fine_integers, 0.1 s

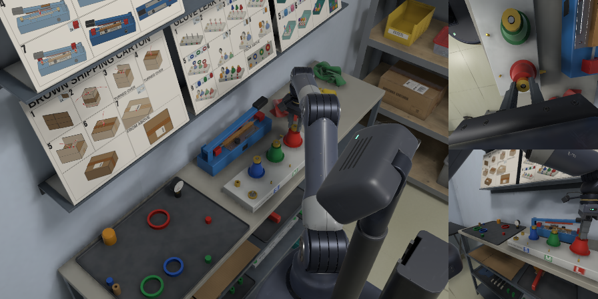R 451 -476 965, 0 0 -100, 100 9 0, 25. Base. Camera -157 665 2114, 45 -54 -71, -77 -64 0
45096,-47581,96478,-21186,-23114,-3,2510,0,0,0

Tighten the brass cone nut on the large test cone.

45096,-47578,96396,-23926,-20249,-14,1610,4,0,3
